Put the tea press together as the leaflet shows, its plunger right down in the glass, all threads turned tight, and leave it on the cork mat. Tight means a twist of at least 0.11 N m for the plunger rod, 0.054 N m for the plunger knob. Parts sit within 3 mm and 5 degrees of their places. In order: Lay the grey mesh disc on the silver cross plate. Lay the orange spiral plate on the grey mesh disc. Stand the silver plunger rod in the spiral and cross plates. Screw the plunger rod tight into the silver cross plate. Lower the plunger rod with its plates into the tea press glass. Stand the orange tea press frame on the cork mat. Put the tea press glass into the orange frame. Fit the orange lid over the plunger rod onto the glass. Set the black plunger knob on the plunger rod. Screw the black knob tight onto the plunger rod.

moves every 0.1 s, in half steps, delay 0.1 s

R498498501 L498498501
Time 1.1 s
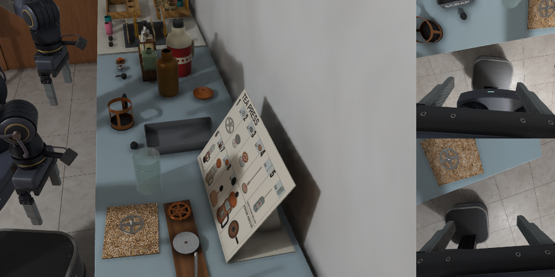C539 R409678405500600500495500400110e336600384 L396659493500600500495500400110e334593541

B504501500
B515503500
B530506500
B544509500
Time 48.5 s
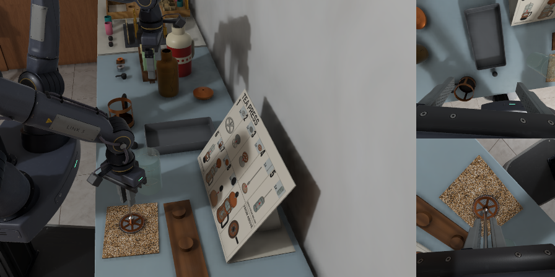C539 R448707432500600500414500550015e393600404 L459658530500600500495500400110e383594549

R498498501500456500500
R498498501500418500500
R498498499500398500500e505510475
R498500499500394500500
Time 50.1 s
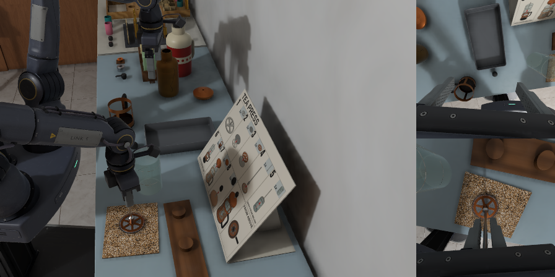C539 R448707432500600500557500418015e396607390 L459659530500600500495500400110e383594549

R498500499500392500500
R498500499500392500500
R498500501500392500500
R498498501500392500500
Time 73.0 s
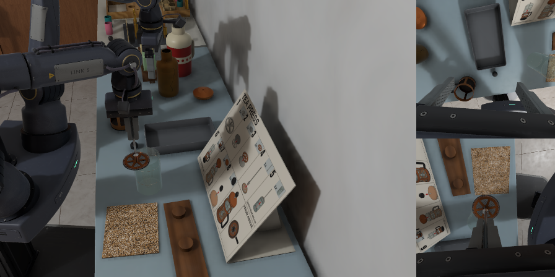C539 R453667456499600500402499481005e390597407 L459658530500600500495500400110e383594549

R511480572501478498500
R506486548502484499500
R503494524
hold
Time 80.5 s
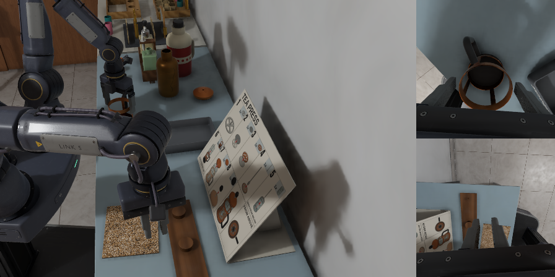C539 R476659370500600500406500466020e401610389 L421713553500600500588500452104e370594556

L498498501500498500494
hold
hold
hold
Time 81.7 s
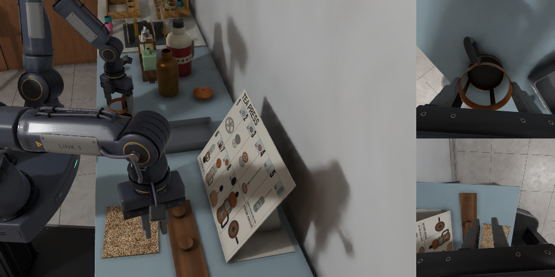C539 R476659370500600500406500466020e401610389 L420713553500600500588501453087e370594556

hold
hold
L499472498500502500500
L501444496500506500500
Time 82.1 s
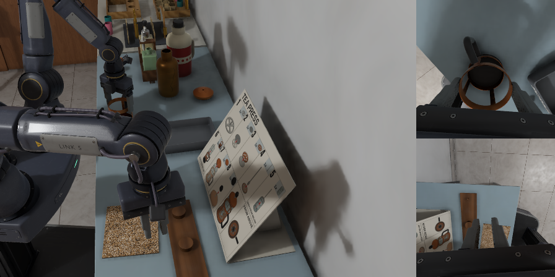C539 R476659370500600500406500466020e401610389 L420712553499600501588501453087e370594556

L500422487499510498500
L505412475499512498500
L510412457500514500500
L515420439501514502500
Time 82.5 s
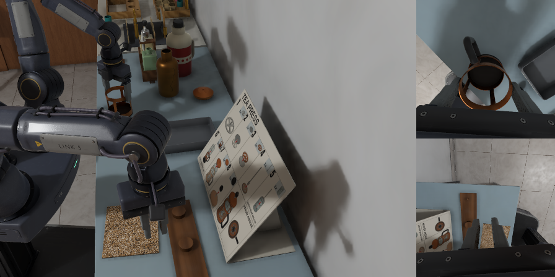C539 R476659370500600500406500466020e401610389 L421696549501600500585500447087e356596558

L518432421498514501500
L521442412498514501500
L523446403500514500500
L522448401500514500500
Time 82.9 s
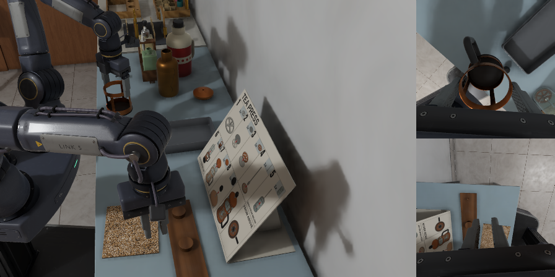C539 R476659370500600500406500466020e401610389 L425682532499600500579501438087e356596559

L522448401499514498500
L522452401498514499500
L522458401498514501500
L523462399500514500500
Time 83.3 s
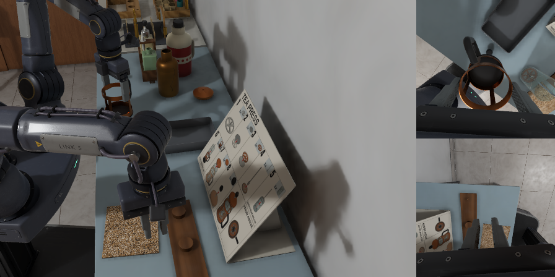C539 R476659370500600500406500466020e401610389 L430672511500600500572500431087e367594556

L525466396500514500500
L524472394499514498500
L524478392498514499500
L524486394498514501500
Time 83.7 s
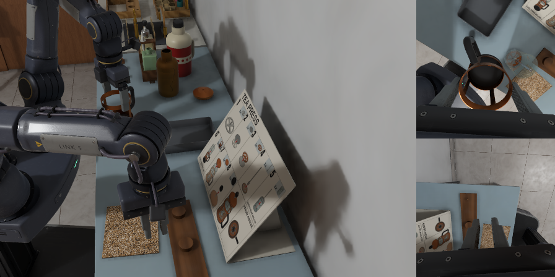C539 R477659370500600500406500466020e401610389 L435666489500600501565501424087e381593547

L526492394500514500500
L526498392499516498500
L524504394499514498500
L525510396500514500500
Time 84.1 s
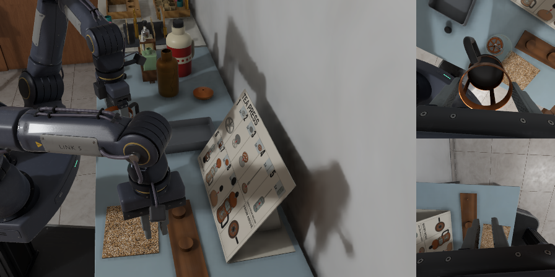C539 R477659370500600500406500466020e401610389 L440665466500600500556501417087e395595532

L525522396500514500500
L524532401498516499500
L521548406498518499500
L520562414498518499500
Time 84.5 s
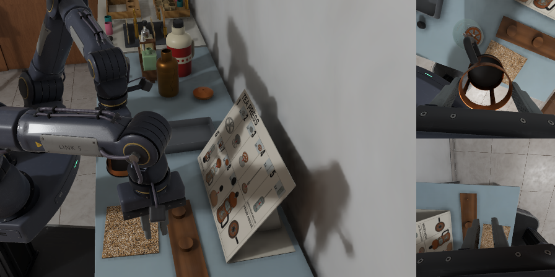C539 R476659370500600500406500466020e401610389 L446670444499600501547501412087e406601514

L517580432499518498500
L513590448499518498500
L508598466500516500500
L504598480500514500500
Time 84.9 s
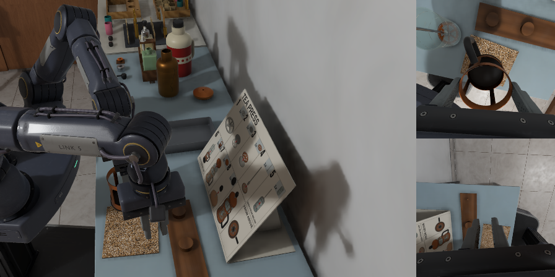C539 R476659370500600500406500466020e401610389 L449688430500600500535501406087e413610499

L502578493498510499500
L500556500498508499500
L499526504
hold
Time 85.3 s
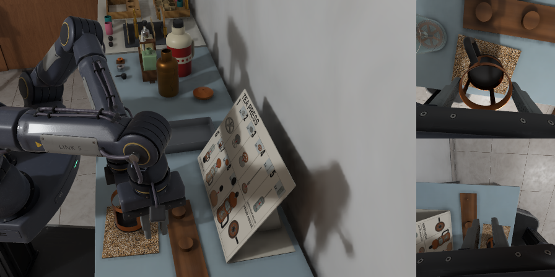C539 R476659370500600500406500466020e401610389 L449703428500600500528500404087e417615495

hold
hold
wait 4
L495518504
L490540503
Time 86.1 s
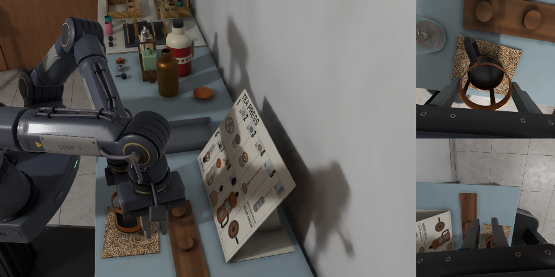C539 R476659370500600500406500466020e401610389 L449703428500600500528500404087e418616494

L491544505502500499500
L495530504
L497514503
hold
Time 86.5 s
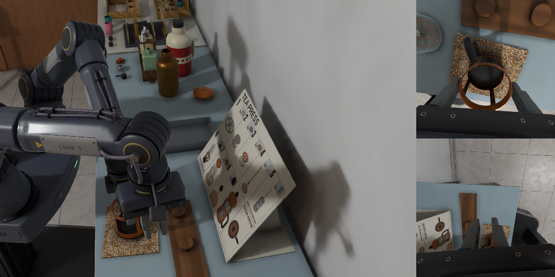C539 R476659370500600500406500466020e401610389 L448711429500600501528500404087e419618493

hold
L498500501500500500516
hold
hold
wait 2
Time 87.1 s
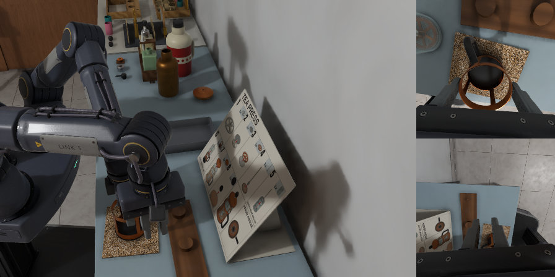C539 R476659370500600500406500466020e401610389 L448712429500600501528501404087e419618492

L499498502
hold
hold
hold
L499474502
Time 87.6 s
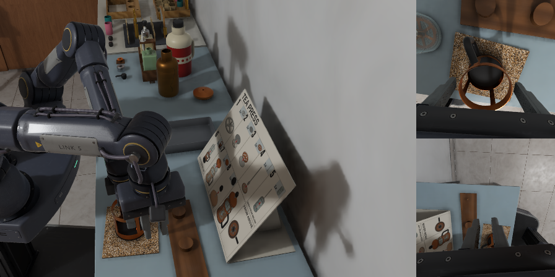C539 R476659370500600500406500466020e401610389 L448712429500600501528501404103e419618492

L499448502500500500495
L500424506
L500410515
L504406532
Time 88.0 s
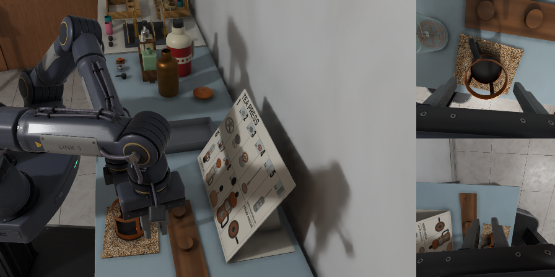C539 R476659370500600500406500466020e401610389 L448700429500600501528501404098e417615495

L507414550
L511436570
L514456586
L515478598
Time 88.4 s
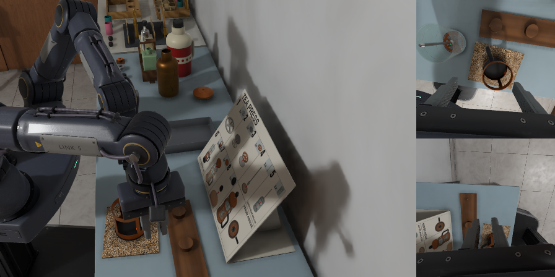C539 R476659370500600500406500466020e401610389 L451685441500600500528500404098e413607505

L516492602
L516502602
L513504592e492490563
L510504572
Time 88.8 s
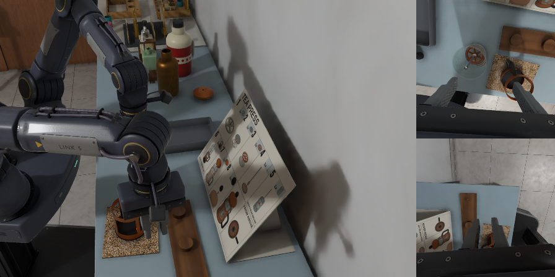C539 R476659370500600500406500466020e401610389 L455683461500600500528500404098e410602520

L507502550
L504500526
hold
hold
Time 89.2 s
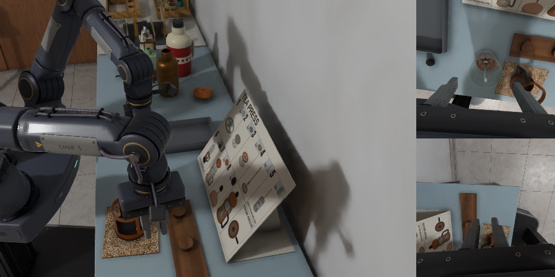C539 R476659370500600500406500466020e401610389 L456684470500600500528500404098e408601527

hold
L496518501
L496536501498500501500
L496546501
L498544501
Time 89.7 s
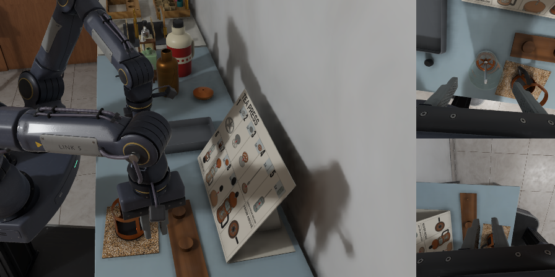C539 R476659370500600500406500466020e401610389 L456688470500600500528500404098e409602527

L499544502
L499546502
L498540501
L498532501
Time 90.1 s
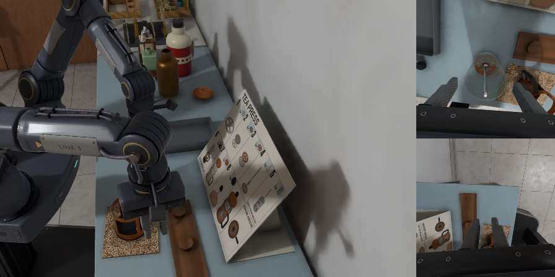C539 R476659370500600500406500466020e401610389 L456697470500600500528500404098e413604525

L499520502
L499506502
hold
L496498501500500500494
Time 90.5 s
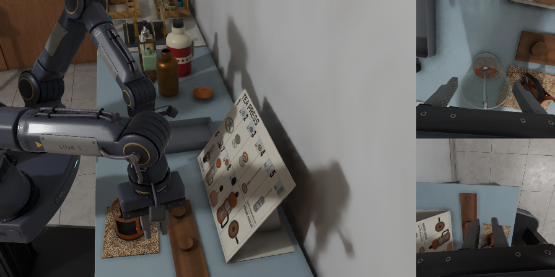C539 R476659370500600500406500466020e401610389 L456702470500600500528500404098e414605524

hold
hold
hold
hold
L499498502499500498494
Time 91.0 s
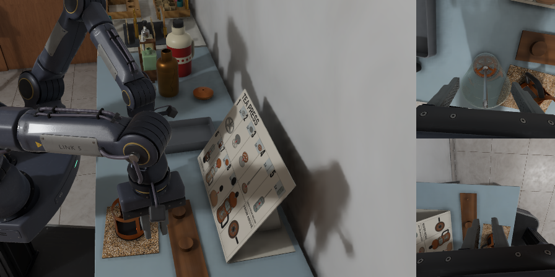C539 R476659370500600500406500466020e401610389 L456702470499600500528500404092e414605524

hold
L499498502500500500494
hold
L498500501500500500494
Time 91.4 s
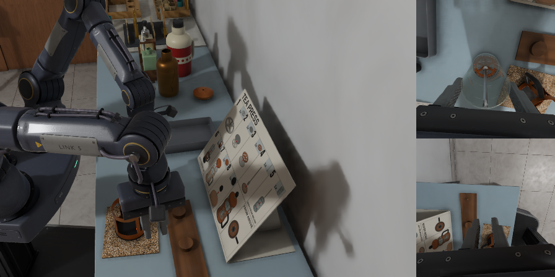C539 R476659370500600500406500466020e401610389 L456702470500600500528500404080e414605524

hold
hold
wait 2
L499474502
L498446501
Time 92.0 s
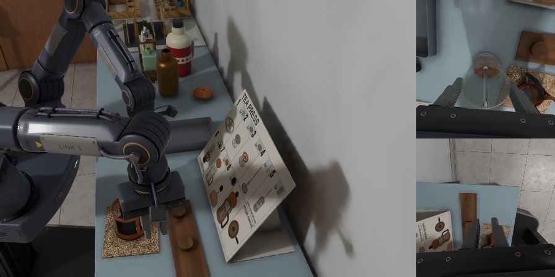C539 R476659370500600500406500466020e401610389 L456702470500600500528500404080e414605524

L498418494
L496408489
L495404476
L490412461
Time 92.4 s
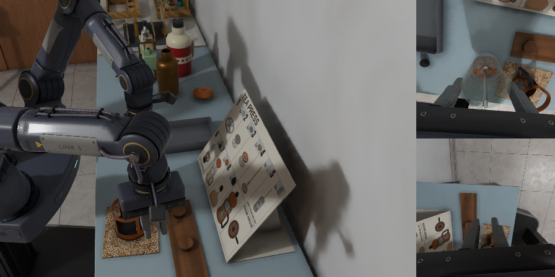C539 R476659370500600500406500466020e401610389 L456688468500600500528500404080e409602526

L486424441
L484440426
L483460409
L480480401
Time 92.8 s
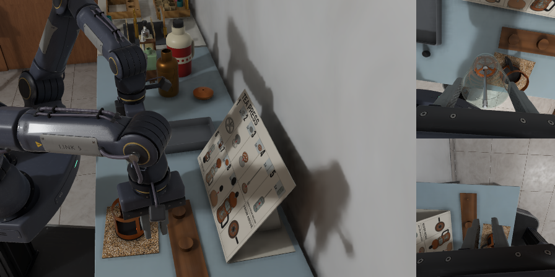C539 R476659370500600500406500466020e401610389 L453672457500600500528500404080e408601519

L480496400500502500500
L479504404
L482508422e515530439
L489506449
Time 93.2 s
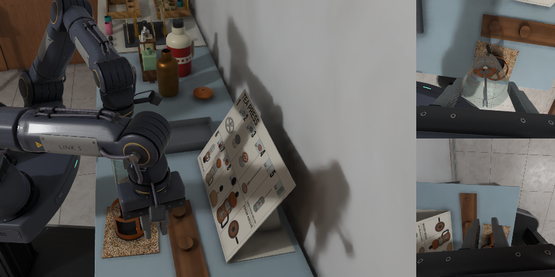C539 R477659370500600500406500466020e401610389 L449671436499600501527501404080e410606503

L494502475
hold
hold
hold
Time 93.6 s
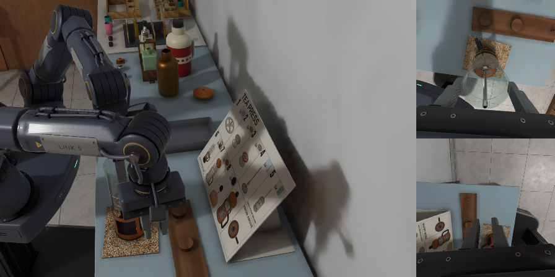C539 R477659370500600500406500466020e401610389 L448672428500600500527501404080e411609498

hold
L497514503
L497530503
L499534502
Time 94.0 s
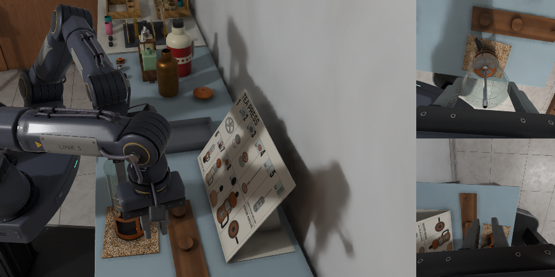C539 R476659370500600500406500466020e401610389 L448674428500600500527500404080e411609498

L499526502
L497534503
L497546503
L499560502
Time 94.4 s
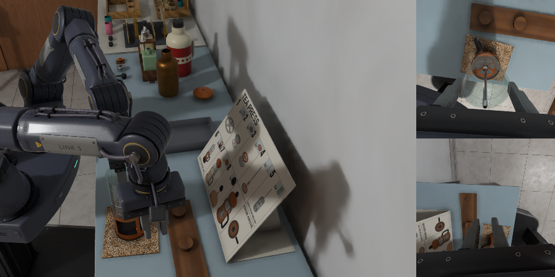C539 R476659370500600500406500466020e401610389 L448682428500600500527500404080e412610498

L499566502
L499560502
L497550503
L496534501
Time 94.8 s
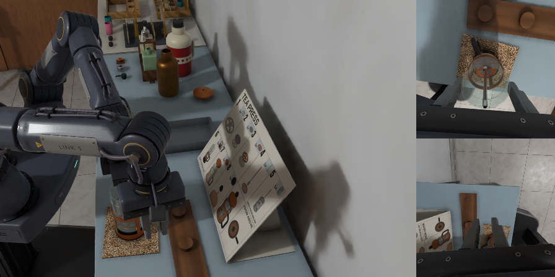C539 R477659370500600500406500466020e401610389 L448695429500600500527500404080e415613496

L498522501
hold
L499500502
hold
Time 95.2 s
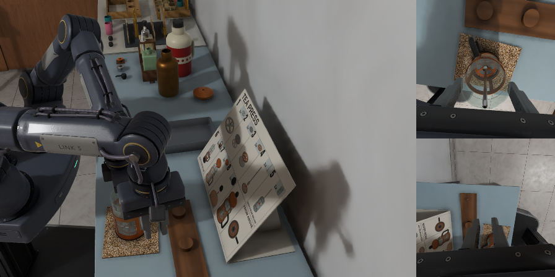C539 R476659370500600500406500466020e401610389 L448700428500600500527500404080e416614495

hold
L497500503499500498516
hold
L499500502500500500500
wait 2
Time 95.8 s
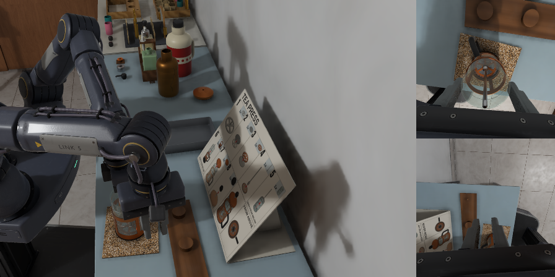C539 R476659370500600500406500466020e401610389 L448700428500600500527500404080e416614495

hold
hold
hold
L499470502
L499438502
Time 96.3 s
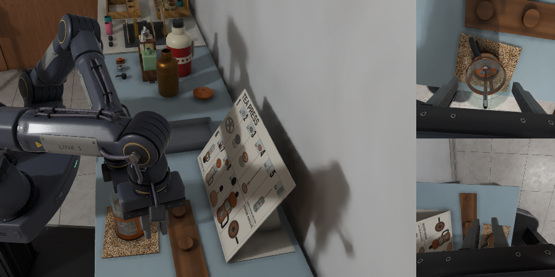C539 R476659370500600500406500466020e401610389 L448700429500600500527500404096e416614495

L499406502
L499396509500498500507
L508408539500496500500
L515438571500494500500
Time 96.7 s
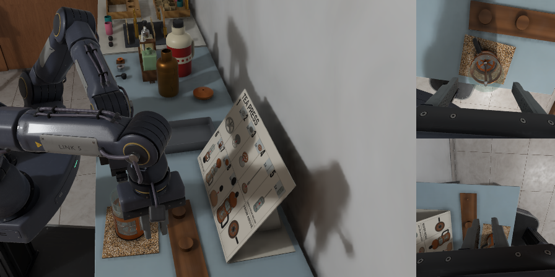C539 R476659370500600500406500466020e401610389 L448683429500600500528500404096e412610498

L523478597e499476573
L527508609500496500500
L528526611500496500500
L528528613500494500500
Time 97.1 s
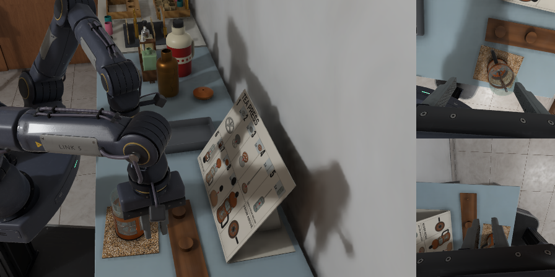C539 R477659370500600500406500466020e401610389 L453677447500600500531500405103e411604512

L526526611
L526526613500496500500
L528526613500496500500
L527526609500496500500
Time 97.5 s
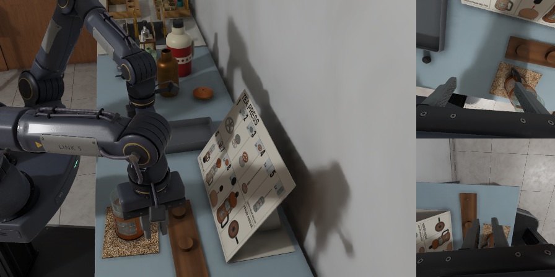C539 R476659370500600500406500466020e401610389 L459683470500600499534499406103e409601527

L528526613502496499500
L526526613502494499500
L528526613
L528526611500496500500
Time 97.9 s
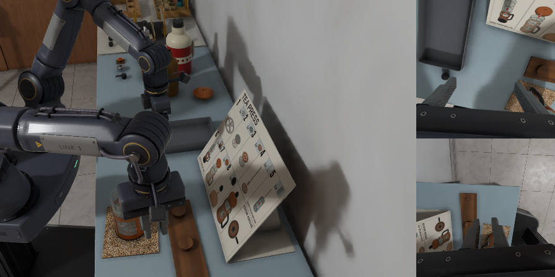C539 R476659370500600500406500466020e401610389 L466689493500600500537500407103e407601537

L528526611500496500500
L526526611500494500500
L528526613
L528526611500496500500e512518538
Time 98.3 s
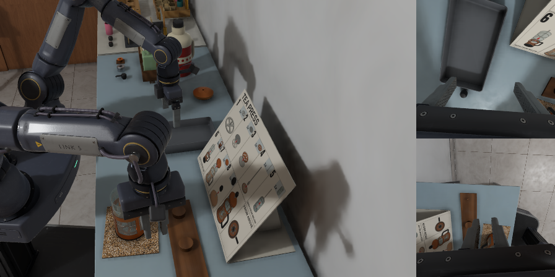C539 R476659370500600500406500466020e401610389 L472694516500600500540500408103e407602545

L527528609500496500500e514522538
L528528611502494499500e517524535
L528526613
L528526611500496500500
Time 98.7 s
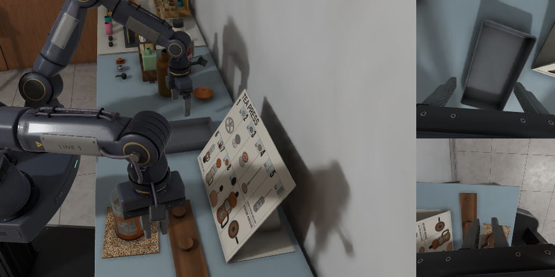C539 R476659370500600500406500466020e401610389 L478700539500600500543500410103e410607553

L528526611499496498500
L528528611499496498500
L528526611502496499500
L528526611502494499500
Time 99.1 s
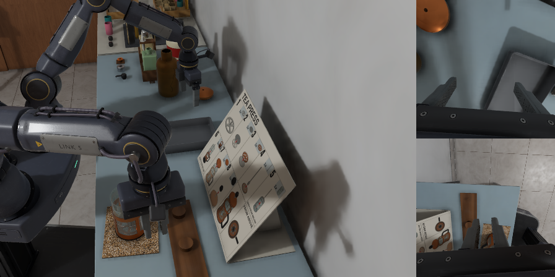C539 R476659370500600500406500466020e401610389 L485706562500600499545499411103e414613560

L527526609
L526528613500496500500
L526526605500496500500
L525524601502494499500
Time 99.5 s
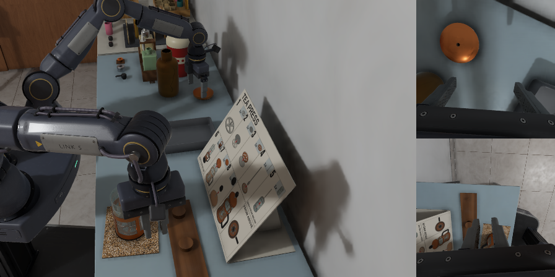C539 R476659370500600500406500466020e401610389 L491712585500600499548500412103e421624567

L521518582
L514514559
L507506529499500498500
hold
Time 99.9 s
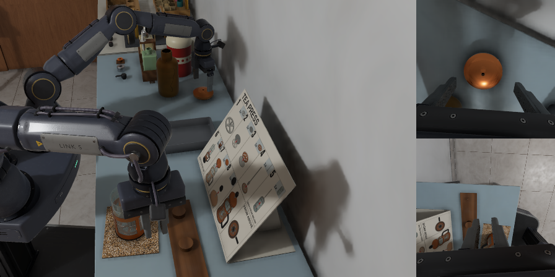C539 R477659370500600500406500466020e401610389 L496716602499600500550500414103e427637572

hold
hold
hold
hold
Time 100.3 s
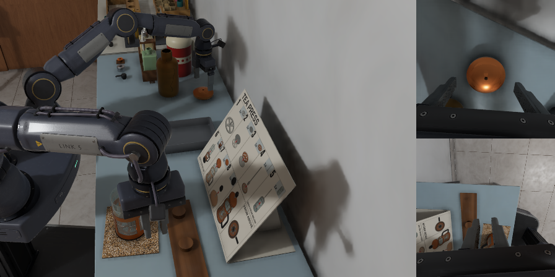C539 R476659370500600500406500466020e401610389 L497717604500600500550500414103e427638573

L499498498
L499498496
hold
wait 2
L498516501
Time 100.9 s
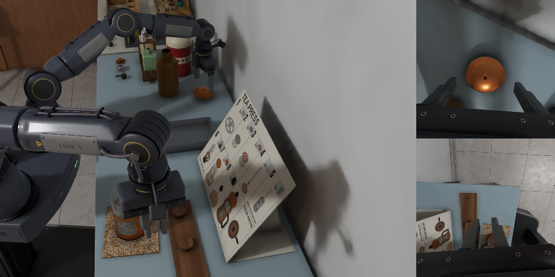C539 R476659370500600500406500466020e401610389 L497717603500600500550500414103e427638573

L496534501
L496544499
L498542499
L499538498
